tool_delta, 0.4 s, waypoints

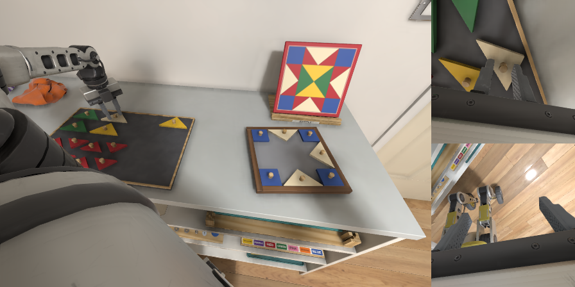R 378 194 -84, 0 100 0, 78 0 -63, 110. L -387 420 540, 0 100 0, 72 0 69, 29. Base. Head 39 47. Camera 1253, 0 74 68, 100 0 0

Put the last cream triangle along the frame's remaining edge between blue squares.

R500500500 L500500501500500500471 B500500500 E500500
